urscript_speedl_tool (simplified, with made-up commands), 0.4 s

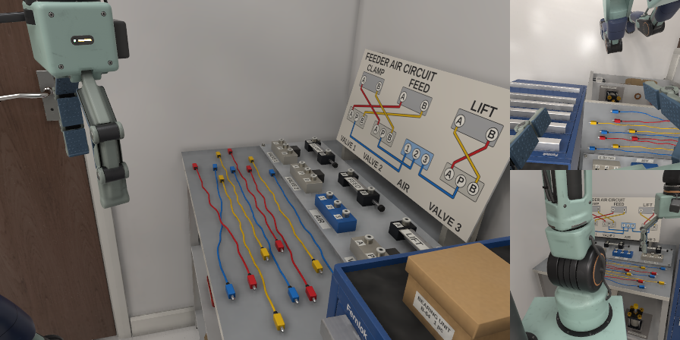R -177 196 392, 0 100 0, -58 0 81, 138. Base. Camera 504, 1 43 90, 100 -2 0

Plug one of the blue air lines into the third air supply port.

speedl(in_tool([0.000, 0.000, 0.000, 0.00, 0.00, 0.00]), a=5)
rq_move(0)
set_base([0.074, 0.088, -0.182])
